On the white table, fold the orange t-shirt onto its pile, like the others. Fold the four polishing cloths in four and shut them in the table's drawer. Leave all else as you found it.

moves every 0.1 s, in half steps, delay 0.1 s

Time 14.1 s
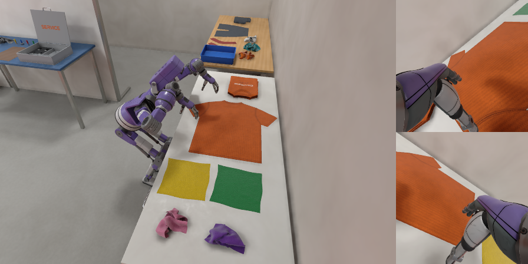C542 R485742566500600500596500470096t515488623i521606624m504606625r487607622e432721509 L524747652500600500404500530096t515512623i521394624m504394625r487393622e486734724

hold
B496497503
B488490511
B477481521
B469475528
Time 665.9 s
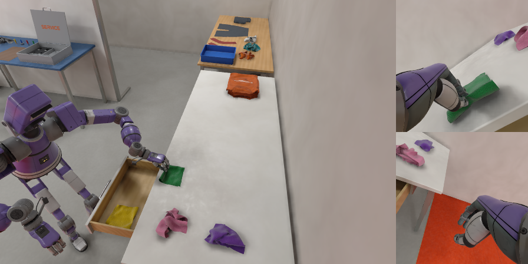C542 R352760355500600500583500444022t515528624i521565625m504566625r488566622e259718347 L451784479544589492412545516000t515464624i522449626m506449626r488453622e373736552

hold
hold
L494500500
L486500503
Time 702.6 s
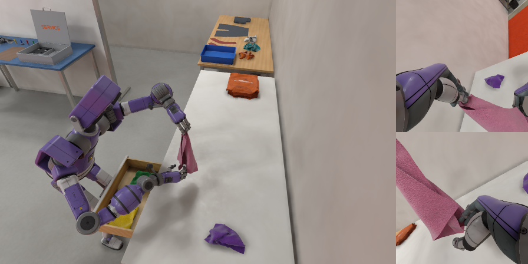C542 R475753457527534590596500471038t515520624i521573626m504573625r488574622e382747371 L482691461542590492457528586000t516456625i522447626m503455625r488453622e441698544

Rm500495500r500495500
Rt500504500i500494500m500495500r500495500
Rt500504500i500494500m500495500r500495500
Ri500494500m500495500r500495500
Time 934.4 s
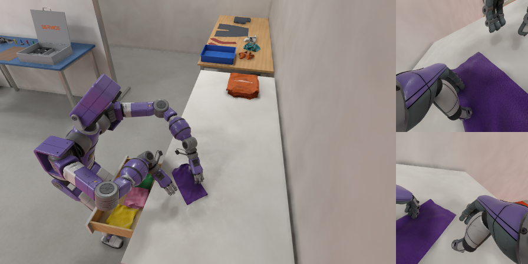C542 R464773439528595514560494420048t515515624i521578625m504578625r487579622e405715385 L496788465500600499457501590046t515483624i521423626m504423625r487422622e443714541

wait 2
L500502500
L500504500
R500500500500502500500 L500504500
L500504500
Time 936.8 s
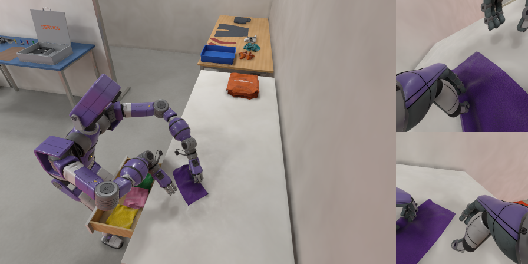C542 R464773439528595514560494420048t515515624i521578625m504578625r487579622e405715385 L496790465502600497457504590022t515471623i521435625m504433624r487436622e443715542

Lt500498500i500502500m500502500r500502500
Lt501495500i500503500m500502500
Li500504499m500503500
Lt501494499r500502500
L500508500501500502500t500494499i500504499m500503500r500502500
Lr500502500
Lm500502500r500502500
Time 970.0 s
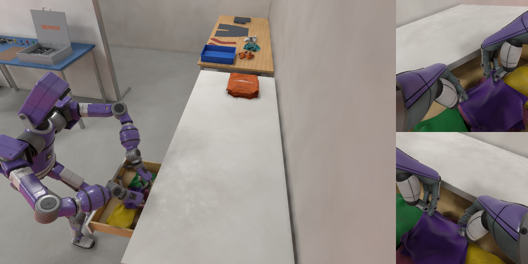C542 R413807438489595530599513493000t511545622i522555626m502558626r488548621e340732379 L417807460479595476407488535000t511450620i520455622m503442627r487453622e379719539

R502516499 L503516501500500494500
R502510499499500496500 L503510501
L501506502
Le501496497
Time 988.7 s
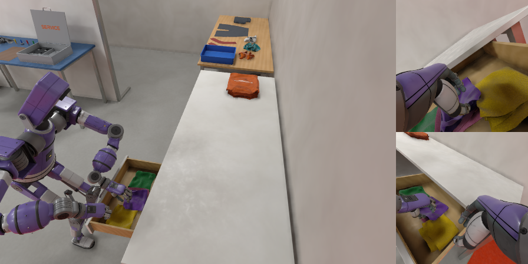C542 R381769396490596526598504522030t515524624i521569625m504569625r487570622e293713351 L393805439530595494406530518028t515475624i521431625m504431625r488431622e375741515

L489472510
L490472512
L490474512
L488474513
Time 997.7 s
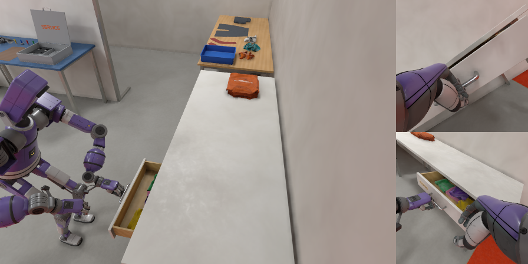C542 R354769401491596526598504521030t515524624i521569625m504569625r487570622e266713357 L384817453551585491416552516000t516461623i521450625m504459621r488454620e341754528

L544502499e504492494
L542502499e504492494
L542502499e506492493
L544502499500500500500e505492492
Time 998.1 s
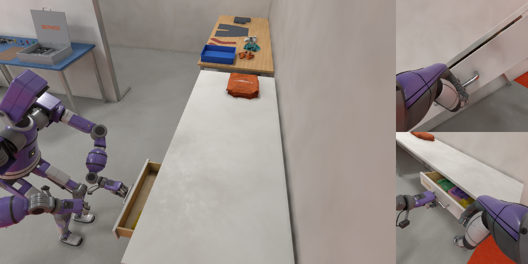C542 R354769401491596526598504521030t515524624i521569625m504569625r487570622e266712357 L389817452551585490416552516000t516461623i521450625m504459621r488454620e342753526

L544502499
L544502499
L544502499
L542502499
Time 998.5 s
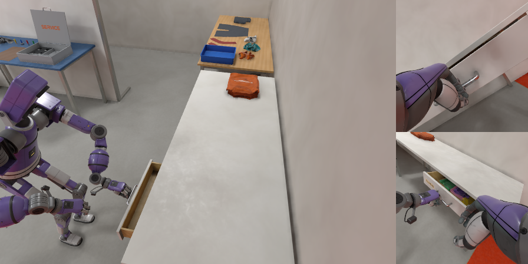C542 R354769401491596526598504521030t515524624i521569625m504569625r487570622e266712357 L395817450552585490416552516000t516461623i521450625m504459621r488454620e342752524

L542502499
L544502499
L544502499500500500500
L540502500t500497499
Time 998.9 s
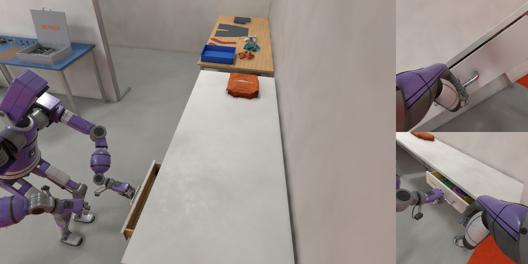C542 R354769401491596526598504521030t515524624i521569625m504569625r487570622e266712357 L401817449552585490416553516000t516461623i521450625m504459621r488454620e342752522

L537502501e503492490
L530502502e505490490
L527502503m498490505
L521502505500502500500
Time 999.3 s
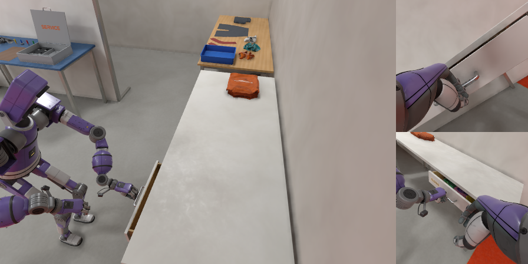C542 R354769401490596526598504521030t515524624i521569625m504569625r487570622e266713357 L405817448552585490417553516000t516461623i521450625m504459621r488454620e342751519

hold
L517502505
hold
Lt501498499
hold
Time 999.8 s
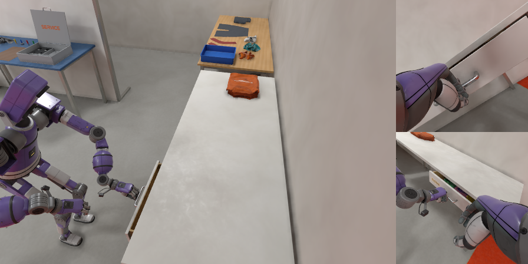C542 R354769401491596526598504521030t515524624i521569625m504569625r487570622e266713357 L406817448552585490417553516000t516461623i521450625m504459621r488454620e342751520

L518502504
L523502504t500497499
L527502503
L527502503
L527502503
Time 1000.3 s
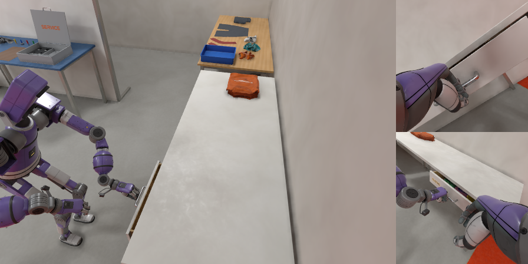C542 R354769401491596526598504521030t515524624i521569625m504569625r487570622e266713357 L408817448552585490417553516000t516462623i521450625m504459621r488454620e342751518

L525502504
L525502504
L525502504
L527502503
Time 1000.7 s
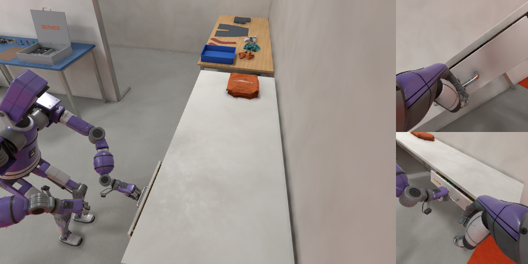C542 R354769401491596526598504521030t515524624i521569625m504569625r487570622e266713357 L410817448552585490417553516000t516462623i521450625m504459621r488454620e342751517

L527502503
L525502504
L525502504
L527502503
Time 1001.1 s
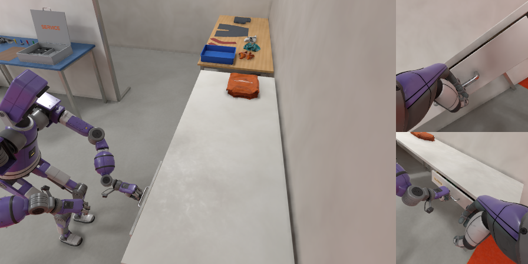C542 R354769401491596526598504521030t515524624i521569625m504569625r487570622e266713357 L412817447552585490417553516000t516462623i521450625m504459621r488454620e342751516

L527502503
L525502504
L525502504
L525502504
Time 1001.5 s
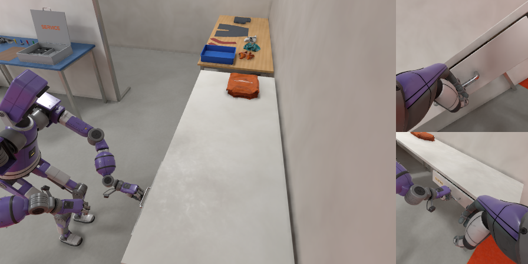C542 R354769401491596526598504521030t515524624i521569625m504569625r487570622e266713357 L414817447552585490417553516000t516462623i521450625m504459621r488454620e341751514

L525502504
L525502504
L525502504
L525502504
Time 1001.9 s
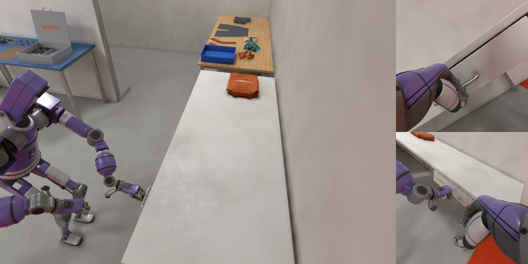C542 R354769401491596526598504521030t515524624i521569625m504569625r487570622e266713357 L417817446552585490417553516000t516462623i521450625m504459621r488454620e341751512

L525502504
L525502504m499491504
L525502504
L523502504
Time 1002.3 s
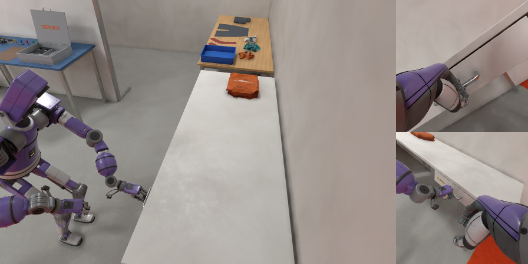C542 R354769401491596526598504521030t515524624i521569625m504569625r487570622e266713357 L419817446552585490417553516000t516462623i521450625m505460620r488454619e340751510

L527502503
L529504502m498489506
L502504499500500500500
hold
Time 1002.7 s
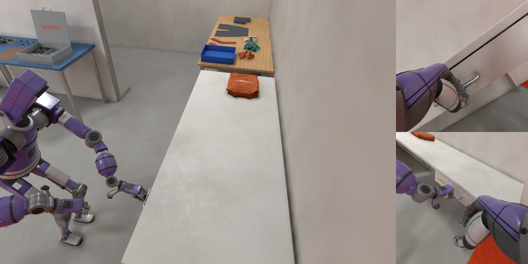C542 R354769401491596526598504521030t515524624i521569625m504569625r487570622e266713357 L419817446553584490417554515000t517463623i521452624m505462619r489457618e340752510

hold
hold
hold
hold
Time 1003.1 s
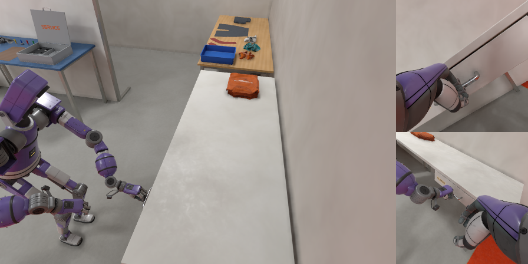C542 R354769401490596526598504521030t515524624i521569625m504569625r487570622e266713357 L419817446553584490417554515000t516461623i521450625m504459621r488453620e340752510

L506502500
L503502501501502502500
L497502503
L493500505
L489500506501502502500
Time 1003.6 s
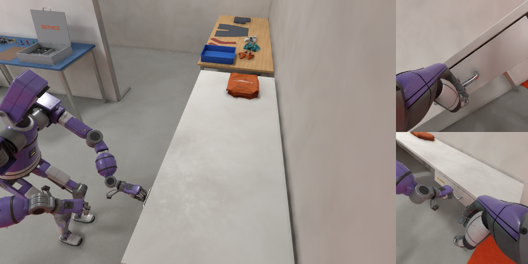C542 R354769401490596526598504521030t515524624i521569625m504569625r487570622e266713357 L418818446553584490417554516000t516461623i521450625m504454623r488450621e341752512

L487500505m500497501
L484500504
L484500504501500502500
L486500503
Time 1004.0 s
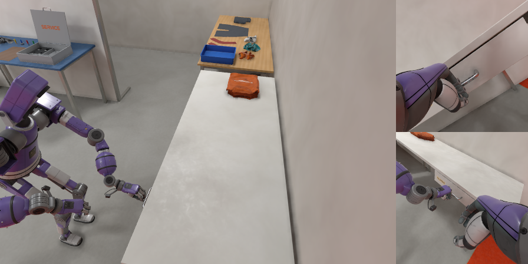C542 R354769401490596526598504521030t515524624i521569625m504569625r487570622e266713357 L415817447552585490417553517000t516461623i521450625m503450625r488449622e341752515

L492500503
hold
hold
R501500502498502501500t500496500i500503500m500504500r500504500 L494500500499500503500t501498500i499501500r500499500
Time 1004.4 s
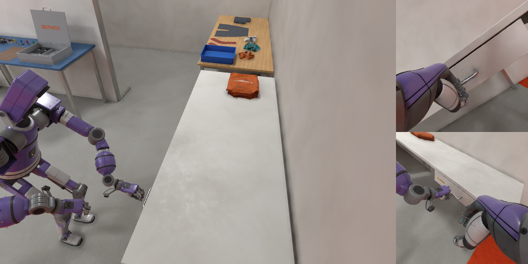C542 R354769401490596526598504521030t515524624i521569625m504569625r487570622e266713357 L413817448552585490416552517000t516461623i521450625m504450625r488449622e341752516

R501502504497504499500t500491500i500509500m500509500r500509500 L486498503t500511503i501488504m500486504r499486504
R500502504496506500500t500486500i500514500m500514500r500513500 L477494508501500504500t500530504i502469505m500462505r499467505e509490520
R498502507496506500500t500483500i500517500m500517500r500514500 L472492510501500504500t500549500i500449499m500450501r499454502
R501504508493508498500t500482500i500518500m500518500r500517500 L467490514502500506500i499458497m501462498r501458496
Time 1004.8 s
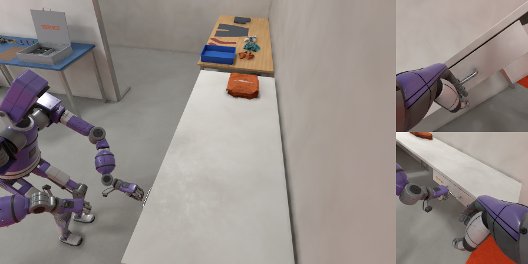C542 R354770402491597524598504518051t515514624i521580625m504580625r487580622e267712357 L410817449550586490415551517034t516478627i523432629m503427630r486428627e343750520

R502504510493510498500t500482500i500518500m500518500r500519500 L463490516500500506500t500526496i498472495
R502504510493510498500t500483499i500517499m500518500r500517500 L463486516500500506500t500510497i499488496m500490497r501488496
R501504508493510498500t500488499 L468486516501500508500
R501504508495508498500t500493499r500507499 L470486517503500508500e510484528
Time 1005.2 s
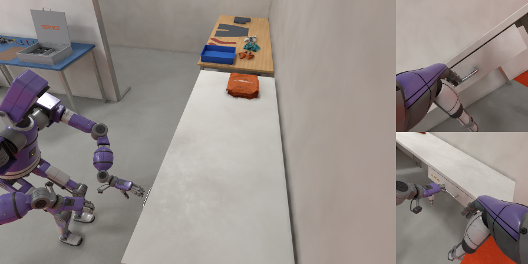C542 R355770404494598519599504511096t515492624i521603625m504603626r487602622e268713357 L402814452546588490413547517096t516512623i521397625m504397626r487394622e344749528

R501504508497506497500 L471486519503500508500t499500500m500498500e510482526
R503504508497506499500 L471482519501500508500
R503504508497506499500r500501500 L474480522501500508500
R501506508496506500500 L474482522501500508500
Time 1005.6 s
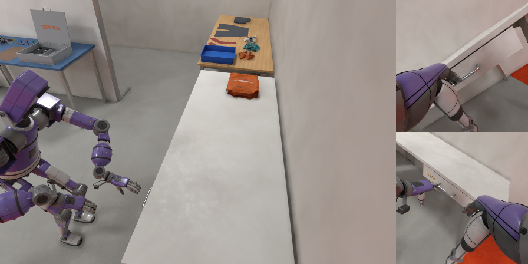C542 R355771405496598517600503506096t515488623i521606624m504606625r487606621e269713357 L395811456541591491411542517096t515513623i521398625m504393625r487393621e346746534

R501506508496506500500 L474480522501500508500
R503506508497504499500 L475476524503500508500
R503504508497504499500 L477476525503500508500
R505504507497506499500 L476474528502500510500e505476530
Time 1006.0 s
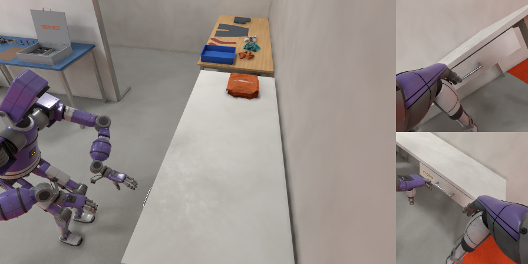C542 R356772407498599515600502502096t515488623i521606624m504606625r487607621e271714357 L390806461536593493409536518096t515512623i521398625m504393625r487393621e346743541

R505504507497506499500 L478474527502500510500e505474530
R505506507497506499500 L481474528503500508500e503478531
R503506508497506499500 L481474530503500508500e501480532
R503504508496506500500 L482470532501500508500e500476534
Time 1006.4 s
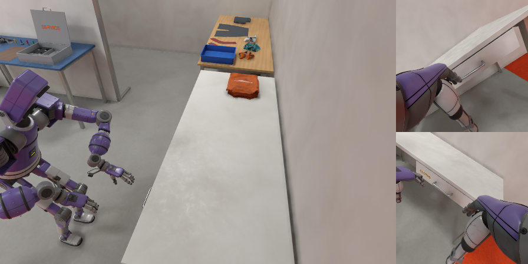C542 R357774408499599513600501497096t515488623i521606624m504606625r487607621e273714358 L385801467530595494406530518096t515512623i521398625m504393625r487393621e347738548

R505504507496506500500 L484468532501500508500
R505506507497506499500 L486468533501500508500
R505506507497504499500 L488468532503500508500
R505504507497504499500 L490470531503500508500
